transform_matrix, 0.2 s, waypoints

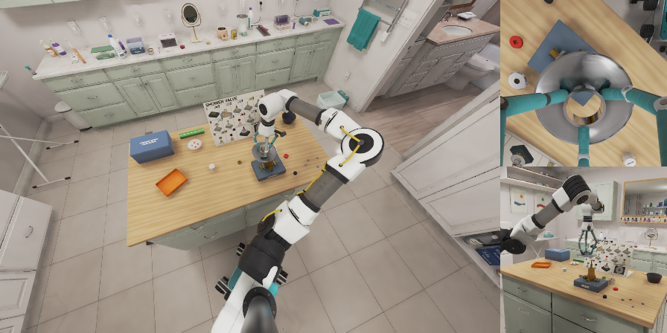R 277 -586 1108, 0 0 -100, 49 87 0, 47, tips 0 -29 198, 27 16 199, -26 15 199. Base. Head -59 58. Camera 54 -72 1838, 27 -45 -85, -85 -52 0
matrix: -0.872 0.490 0.005 0.277 0.490 0.872 -0.003 -0.586 -0.006 -0.001 -1.000 1.108; gripper: 0.047; thumb: 0.000 -0.029 0.198; index: 0.027 0.016 0.199; middle: -0.026 0.015 0.199
base: 0.000 0.000 0.000
head: -1.025 1.014

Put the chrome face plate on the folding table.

matrix: -0.861 0.509 0.002 0.318 0.509 0.861 0.005 -0.537 0.000 0.005 -1.000 1.092; gripper: 0.033; thumb: 0.000 -0.010 0.193; index: -0.001 -0.001 0.190; middle: 0.000 0.000 0.190
